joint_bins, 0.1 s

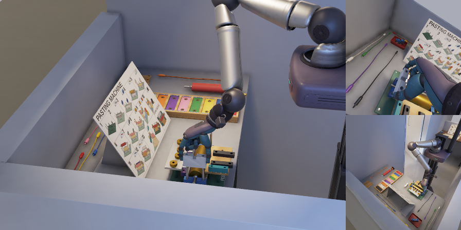R joints 25 86 39 119 13 -55 -39, 437 153 143, 1 21 -98, 100 1 1, 48, tips 15 2 125, 16 87 126, 6 45 63, -10 42 56, -22 41 51. Torso joints 969. Base. Camera 221 1437 1156, 18 -82 -54, -98 -20 -3

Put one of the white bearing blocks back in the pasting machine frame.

128 128 128 128 128 128 128 90 128 128 128 128 128 128 128 128 128 128 128 128 128 128 128 128 128 128 128
